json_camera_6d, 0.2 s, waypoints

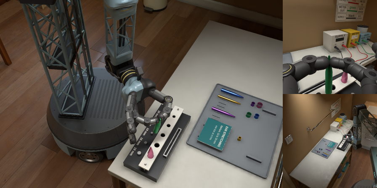R 54 82 889, 48 70 -53, -88 37 -31, 0, tips 0 -14 158, 30 95 176, 0 9 160, -30 95 176. Base. Camera 881, 0 -66 -75
{"arm": {"position": [0.054, 0.082, 0.889], "rotation": [0.026, -0.611, -0.791, -0.876, 0.368, -0.313], "gripper": 0.000, "thumb": [0.000, -0.014, 0.158], "index": [0.030, 0.095, 0.176], "middle": [0.000, 0.009, 0.160], "ring": [-0.030, 0.095, 0.176]}, "base": [0.000, 0.000, 0.000]}

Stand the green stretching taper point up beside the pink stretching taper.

{"arm": {"position": [0.049, 0.101, 0.884], "rotation": [-0.019, -0.677, -0.736, -0.896, 0.338, -0.288], "gripper": 0.000, "thumb": [0.000, -0.007, 0.154], "index": [0.030, 0.095, 0.176], "middle": [0.000, -0.001, 0.154], "ring": [-0.030, 0.095, 0.176]}, "base": [0.000, 0.000, 0.000]}
